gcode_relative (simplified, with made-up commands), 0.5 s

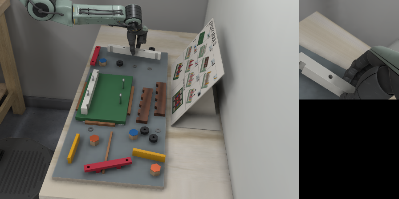R 660 209 72, 0 0 -100, 23 97 0, 18, tips 19 38 149, 31 74 151, 8 75 150, -14 50 70. Base. Camera 681 -1146 892, 4 77 -64, 100 0 7

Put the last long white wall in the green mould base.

G91 G1 X-9.5 Y-72.5 Z52.1 A0.2 B0.1 C-19.1 S2.7
M100 (ring) 0.0 0.9 -1.5
